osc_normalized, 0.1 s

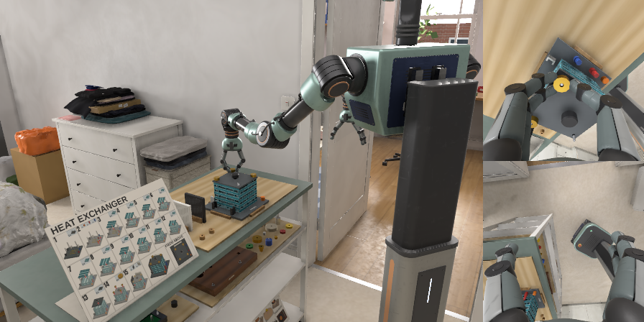R 583 -168 227, -1 0 -100, -83 -56 1, 126, tips 0 -80 143, 12 78 144, -12 79 144. L 595 403 157, 0 0 -100, -38 -93 0, 17, tips 0 17 145, 12 -17 147, -12 -17 146. Base. Camera -940 847 759, 90 -28 -33, -31 -95 -3

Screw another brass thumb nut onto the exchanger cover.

[0.000, 0.000, 0.000, 0.000, 0.000, 0.000, -1.00, 0.000, 0.000, 0.000, 0.000, 0.000, 0.000, 0.000, 0.000, 0.000, -0.002, 0.005, -0.003, -0.001, -0.003, -0.325, 0.97, 0.000, 0.000, 0.000, 0.000, 0.000, 0.000, 0.000, 0.000, 0.000, 0.000, 0.000, 0.000]
